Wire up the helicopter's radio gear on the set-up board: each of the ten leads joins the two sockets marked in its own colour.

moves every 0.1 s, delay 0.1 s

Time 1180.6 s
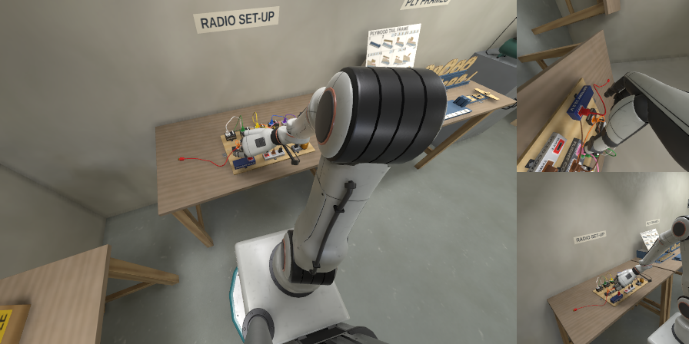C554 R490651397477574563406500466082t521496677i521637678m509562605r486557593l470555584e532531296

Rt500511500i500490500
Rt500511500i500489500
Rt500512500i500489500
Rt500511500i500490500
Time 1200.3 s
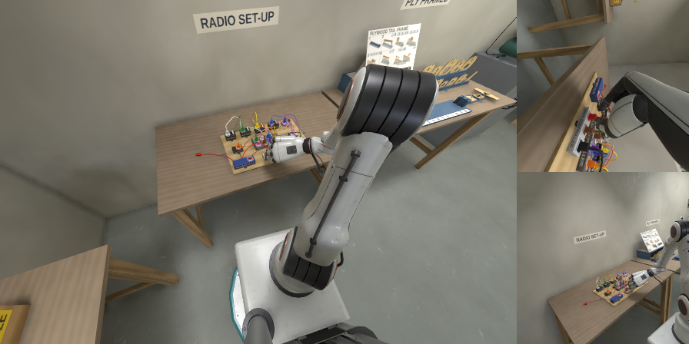C554 R517658398464567565409488461007t520548676i522589678m510563590r485560580l468559573e545537311

R499481499t501498501m499499510r501499505l500499504
R499493500i500499500m499500507r500500504l501499508
Rm499500507r500500503
Rl501499504
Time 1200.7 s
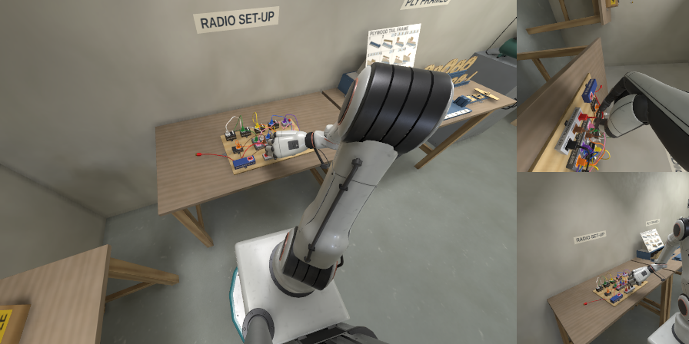C554 R517651397464567565409488461008t521546677i522588678m509562603r486557588l470555583e543534305

Rm500500502r500500503l501500502
Rr499500503
Rt500498500i499502500m500500501
Rt500485503i498517503r500500501
Rt499464504i498536503r500500501
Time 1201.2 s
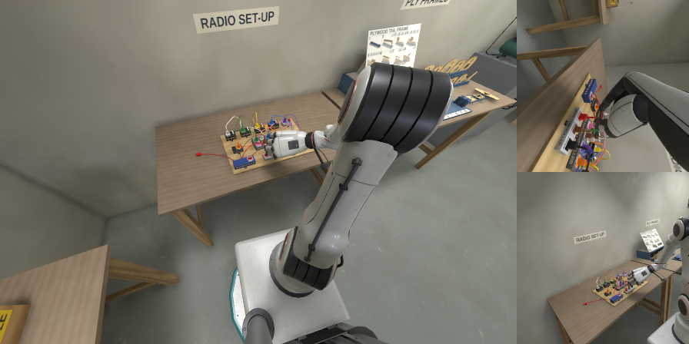C554 R517651397463567565409488461010t521545677i522589679m509562605r486557592l470555585e543534305

Rt500449499i499545499r500500501
Rt501456495i501542494r500500502
Rt501474495i501525495
hold
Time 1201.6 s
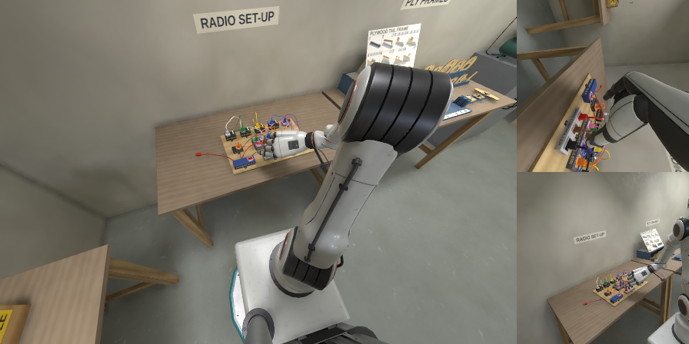C554 R517651397463567565409488461083t521495678i520637679m509562605r486557593l470555585e543534305

Rt500497499
hold
hold
R495491496502499499500t500510502i500495502
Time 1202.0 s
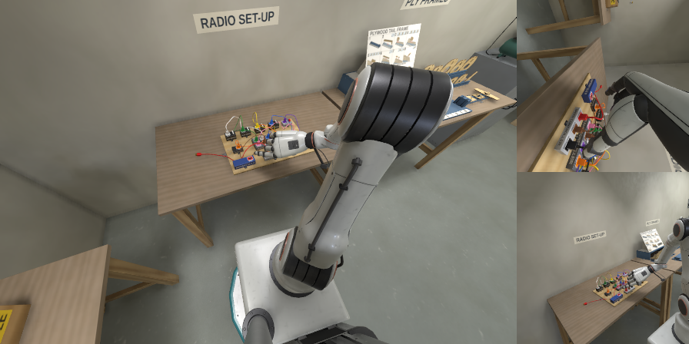C554 R517651397463567565409488461099t521485675i521649676m509562605r486557594l470555585e543534305

R490482493503498499500t500515502i500489502
R485476490503500499500t500515501i500489502
R482474490502504499500t500510500i500491500
R474475491500507499500t500509500i500497498
